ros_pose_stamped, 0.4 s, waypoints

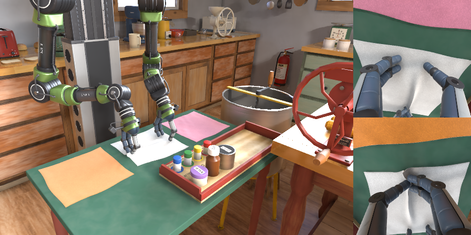R 347 -100 15, -2 -1 -100, -100 1 2, 0, tips 0 -11 142, 12 -1 144, -12 0 143. L 344 87 18, -1 0 -100, 100 6 -1, 46, tips 0 32 146, 12 -30 147, -12 -31 147. Base. Camera 1152 -596 582, -67 62 -41, 67 74 2
right_pose: {position: {x: 0.3473, y: -0.0997, z: 0.0148}, orientation: {x: 0.702, y: -0.712, z: -0.005, w: 0.010}}
right_gripper: {position: 0.0000}
right_thumb: {thumb_x: 0.0000, thumb_y: -0.0114, thumb_z: 0.1417}
right_index: {index_x: 0.0115, index_y: -0.0007, index_z: 0.1437}
right_middle: {middle_x: -0.0115, middle_y: -0.0002, middle_z: 0.1430}
left_pose: {position: {x: 0.3443, y: 0.0867, z: 0.0181}, orientation: {x: -0.684, y: -0.729, z: 0.005, w: 0.005}}
left_gripper: {position: 0.0458}
left_thumb: {thumb_x: 0.0000, thumb_y: 0.0325, thumb_z: 0.1459}
left_index: {index_x: 0.0115, index_y: -0.0301, index_z: 0.1469}
left_middle: {middle_x: -0.0115, middle_y: -0.0309, middle_z: 0.1471}
base: {forward: 0.0000, left: 0.0000, turn_left: 0.000}

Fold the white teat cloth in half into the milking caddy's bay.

right_pose: {position: {x: 0.3473, y: -0.0996, z: 0.0120}, orientation: {x: 0.702, y: -0.712, z: -0.005, w: 0.011}}
right_thumb: {thumb_x: 0.0000, thumb_y: 0.0052, thumb_z: 0.1335}
right_index: {index_x: 0.0115, index_y: -0.0150, index_z: 0.1360}
right_middle: {middle_x: -0.0115, middle_y: -0.0121, middle_z: 0.1368}
left_pose: {position: {x: 0.3443, y: 0.0868, z: 0.0154}, orientation: {x: -0.684, y: -0.729, z: 0.007, w: 0.009}}
left_gripper: {position: 0.0445}
left_thumb: {thumb_x: 0.0000, thumb_y: 0.0316, thumb_z: 0.1449}
left_index: {index_x: 0.0115, index_y: -0.0299, index_z: 0.1469}
left_middle: {middle_x: -0.0115, middle_y: -0.0299, middle_z: 0.1461}
base: {forward: -0.0001, left: -0.0001, turn_left: 0.000}
